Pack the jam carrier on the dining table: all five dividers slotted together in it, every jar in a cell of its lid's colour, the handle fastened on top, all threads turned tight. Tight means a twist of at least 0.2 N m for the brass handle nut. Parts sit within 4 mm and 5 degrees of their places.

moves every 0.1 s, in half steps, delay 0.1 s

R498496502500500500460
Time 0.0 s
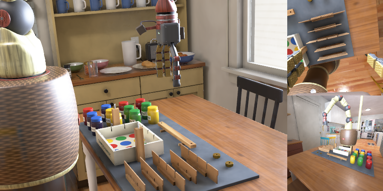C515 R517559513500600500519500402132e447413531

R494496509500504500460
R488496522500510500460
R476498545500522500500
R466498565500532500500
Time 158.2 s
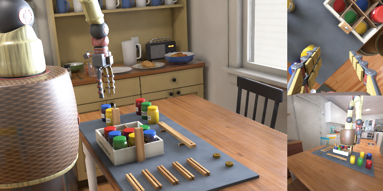C515 R451595640501600499461500408066e425433599

R482498613
R482504613
R483514609
R485536597
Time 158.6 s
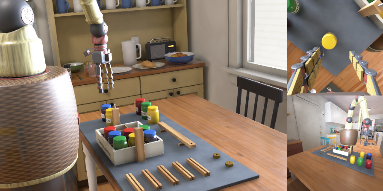C515 R448596664501600499461500408066e423439611

R486556583
R490568555
R493564527502500500500
R497548508
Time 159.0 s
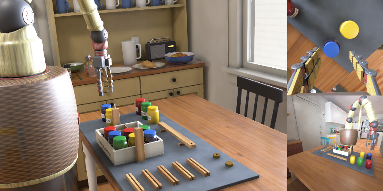C515 R445607682501600499461499408066e422452624

R498528500
R498510498
R499502496
hold
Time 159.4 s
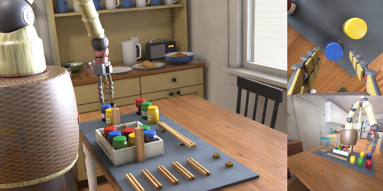C515 R445614683500600499461500408066e423458627

hold
R498506500
R498516502
R495528503
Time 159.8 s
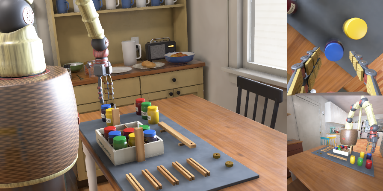C515 R445615683501600500461500408066e423459627

R497532504
R498528500
R498516498
R498506498
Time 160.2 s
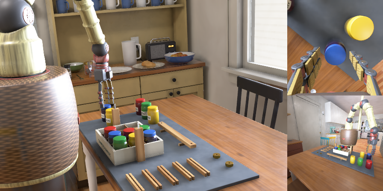C515 R445622684500600499461500408066e424464630

R498498498
hold
R498496498500500500480
hold
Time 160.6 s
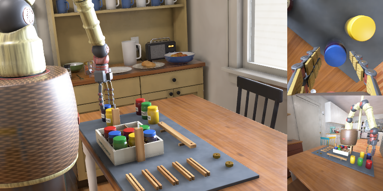C515 R445623684501600500461500408066e424465630

R498498498
hold
hold
hold
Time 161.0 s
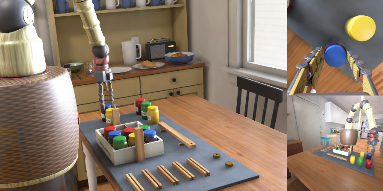C515 R445623684500600499461500408051e424465630

hold
hold
R498496498500500500496
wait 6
R498484498
R498470498
R498448500
